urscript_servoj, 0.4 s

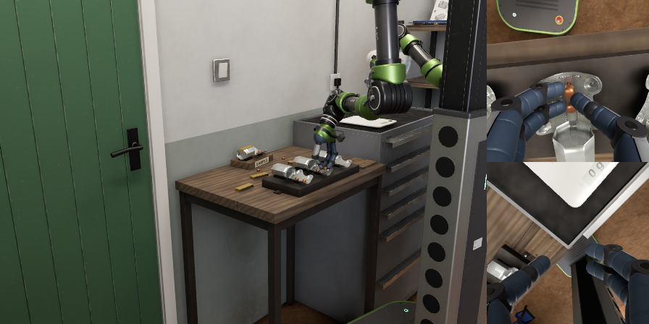R joints 7 -7 132 37 -103 131, 409 -197 285, 0 0 -100, -52 -85 0, 39, tips 0 -29 145, 12 28 146, -12 28 146. L joints -21 -20 106 -37 -100 -70, 308 203 65, 0 0 -100, -1 100 0, 5, tips 0 11 144, 12 -12 146, -12 -9 146. Torso joints 825. Base. Camera -891 1354 558, 80 -53 -28, -56 -83 -2
servoj([0.1255, -0.1201, 2.3112, 0.6478, -1.8024, 2.2789]) # right
rq_move(176) # right
set_thumb([0.000, -0.029, 0.145]) # right
set_index([0.012, 0.028, 0.146]) # right
set_middle([-0.012, 0.028, 0.146]) # right
servoj([-0.3718, -0.3535, 1.8486, -0.6526, -1.7522, -1.2198]) # left
rq_move(245) # left
set_thumb([0.000, 0.011, 0.144]) # left
set_index([0.012, -0.012, 0.146]) # left
set_middle([-0.012, -0.009, 0.146]) # left
set_torso([0.825])
set_base([0.000, 0.000, 0.0000])

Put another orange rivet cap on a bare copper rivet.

set_index([0.012, 0.027, 0.147]) # right
set_middle([-0.012, 0.027, 0.146]) # right
servoj([-0.3695, -0.3432, 1.8090, -0.6479, -1.7343, -1.2093]) # left
rq_move(251) # left
set_index([0.012, -0.010, 0.146]) # left
set_middle([-0.012, -0.010, 0.146]) # left
set_base([0.000, 0.000, -0.0002])
